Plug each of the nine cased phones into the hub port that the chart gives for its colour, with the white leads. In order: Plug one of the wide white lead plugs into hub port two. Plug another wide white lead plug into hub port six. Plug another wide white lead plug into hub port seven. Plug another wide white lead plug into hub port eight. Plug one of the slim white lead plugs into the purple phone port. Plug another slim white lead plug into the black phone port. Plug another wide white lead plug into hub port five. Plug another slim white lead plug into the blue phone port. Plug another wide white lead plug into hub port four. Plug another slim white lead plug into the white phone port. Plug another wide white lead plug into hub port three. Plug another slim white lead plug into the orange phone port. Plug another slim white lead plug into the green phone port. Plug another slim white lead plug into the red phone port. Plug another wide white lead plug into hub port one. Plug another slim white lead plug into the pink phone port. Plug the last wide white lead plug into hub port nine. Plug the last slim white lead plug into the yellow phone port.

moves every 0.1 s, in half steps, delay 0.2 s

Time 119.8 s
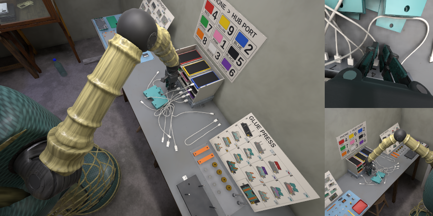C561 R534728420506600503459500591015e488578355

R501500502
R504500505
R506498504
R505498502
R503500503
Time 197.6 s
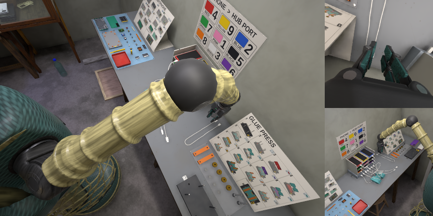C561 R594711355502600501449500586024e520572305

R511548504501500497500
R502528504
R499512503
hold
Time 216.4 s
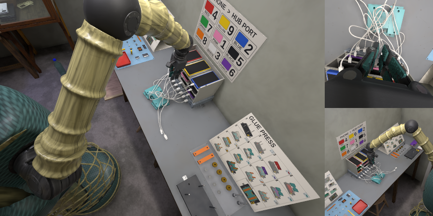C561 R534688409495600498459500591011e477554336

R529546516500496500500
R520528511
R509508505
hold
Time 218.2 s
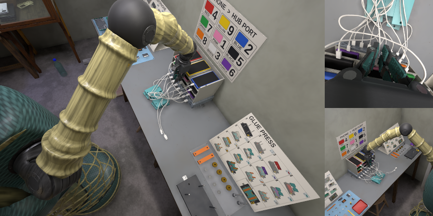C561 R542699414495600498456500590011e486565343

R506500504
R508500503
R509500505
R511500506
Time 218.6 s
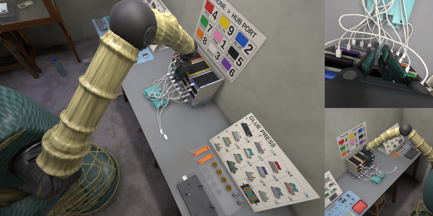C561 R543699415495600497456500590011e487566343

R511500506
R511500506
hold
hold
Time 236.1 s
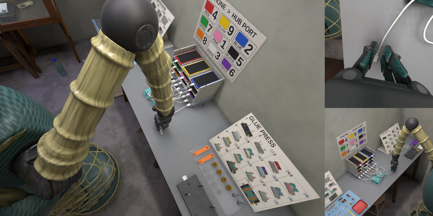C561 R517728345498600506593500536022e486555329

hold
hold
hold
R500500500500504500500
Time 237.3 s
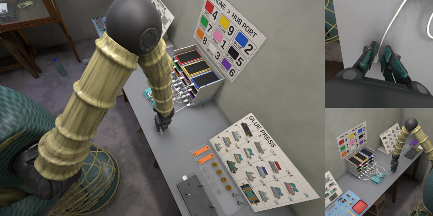C561 R517730344498600506596500529022e489557329

R500508500
R500508500
hold
R500506500500500500490
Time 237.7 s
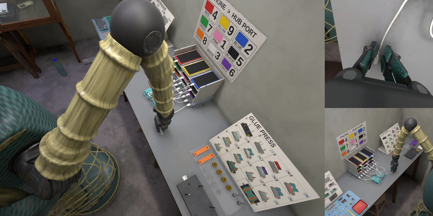C561 R517732344498600506596500529022e490558329

R500506500500500500490
R499506498500500500480
R500504500
hold
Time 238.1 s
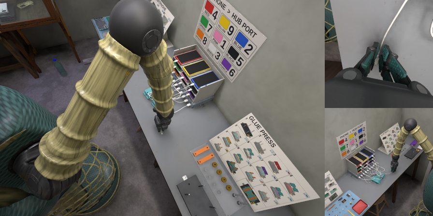C561 R517732344498600505596500529012e490558330

hold
hold
hold
R500482500
R500456500
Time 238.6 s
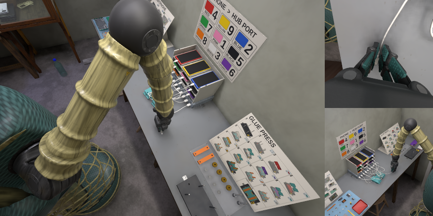C561 R517732344498600505596500529011e490558330

R500416504501496502500
R500386515500486500500
R506376534500468500500e383438492
R513380553498450501500e402452486
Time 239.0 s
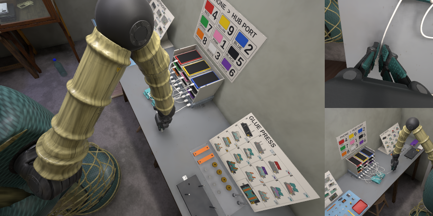C561 R518723344498600506595500530011e481552329

R521392567498434501500e429466483
R524404579498424501500
R520416590500420500500
R515430594500420500500
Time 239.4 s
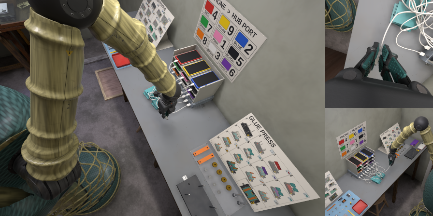C561 R520698355496600505580500560011e460541326

R510448592500426500500
R507464585500436500500
R502478569502448499500
R502486558502458499500
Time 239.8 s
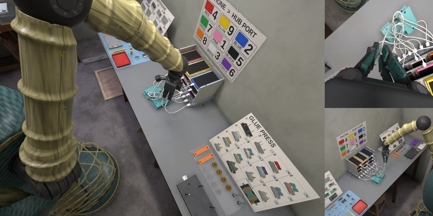C561 R523683371495600502540501592011e458539324

R505490566500454500500
R508492582500446500500
R516498587500446500500
R524504579503452501500
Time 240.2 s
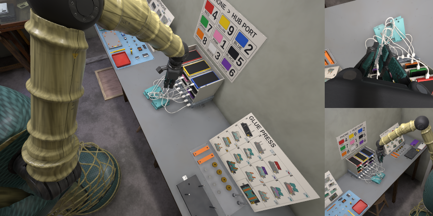C561 R524678388495600499497501600011e463541325

R528512560503466501500
R535518544502480499500
R544524540502488499500
R551528541502490499500
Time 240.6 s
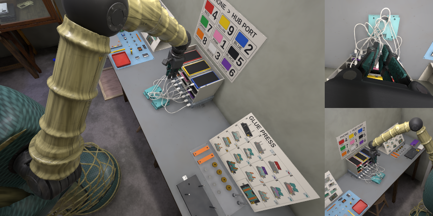C561 R529679405495600497463500593011e472549331

R546524530
R531514517
R512504508
hold
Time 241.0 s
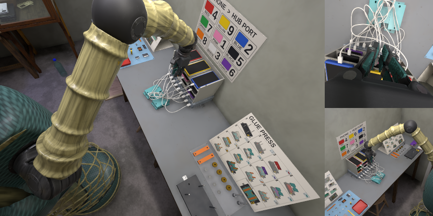C561 R539685413495600497456500590011e481557337

hold
hold
hold
hold
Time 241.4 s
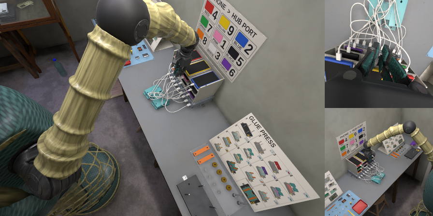C561 R540685414495600498456500590011e482558338

R500498500
R503500501
R506500504
R506500504
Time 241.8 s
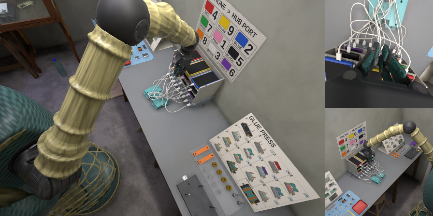C561 R541685414495600498457500590011e482558338

R503498503
R503498501500498500500
R505500502
R506500504
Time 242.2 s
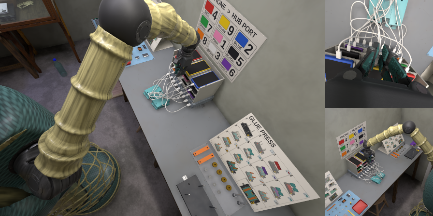C561 R542685415495600498456500590011e483559338

R506500504
R506498504
R506498504
R509500505
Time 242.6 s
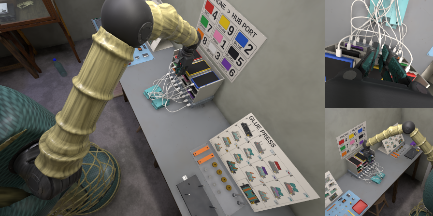C561 R543685415495600498456500590011e484560338

R511500504
R511498504
R511498504
R509498505
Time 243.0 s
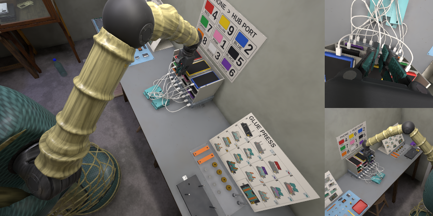C561 R544685416494600498456500590011e485561339

hold
hold
R501500502
R495500498
hold
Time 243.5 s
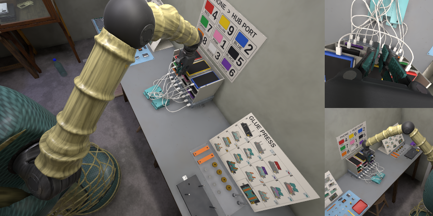C561 R544685416494600497456500590011e485561339

hold
hold
R495498498
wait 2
R497498499500500500500
hold
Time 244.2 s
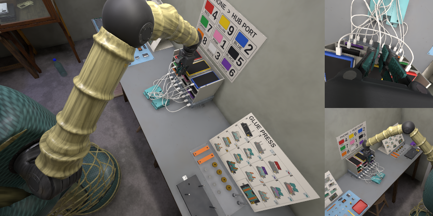C561 R544685416496600498456500590011e484560339

hold
hold
R498498501
hold
hold
hold
R499500498500500500510
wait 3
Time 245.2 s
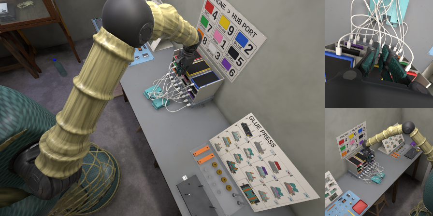C561 R544685416495600498456500590013e484561339

R496496500
R484484494
R470468487500500500512
R448448475
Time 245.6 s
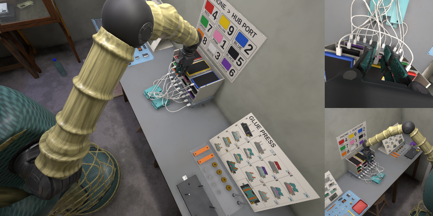C561 R544685415495600498456500590021e484560339

R428436466499500498540
R412438460500500496540
R409450457502500495540
R420462461501500497540
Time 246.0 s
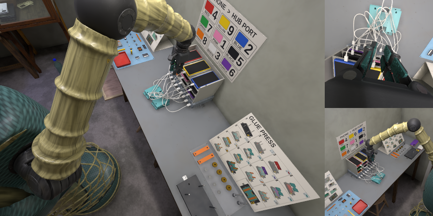C561 R534676410496600498456500590021e475551332

R438470468501500497540
R458482479499500498535
R473490488
R487494495
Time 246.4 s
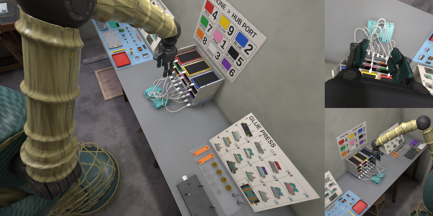C561 R517667402500600500456500590061e459539323

R497498499
hold
hold
hold
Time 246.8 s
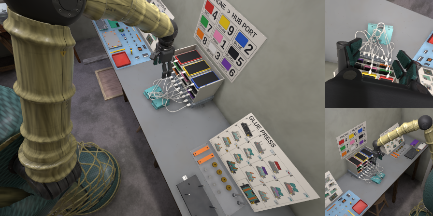C561 R513665400500600500456500590090e456537322

hold
hold
hold
hold
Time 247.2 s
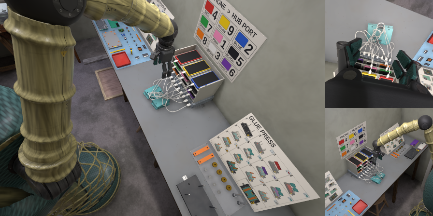C561 R513665401500600499456501590090e456537322

hold
hold
hold
hold
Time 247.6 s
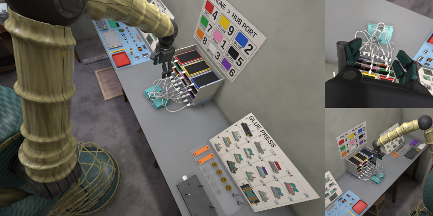C561 R513665401500600499456501590090e456537322

done
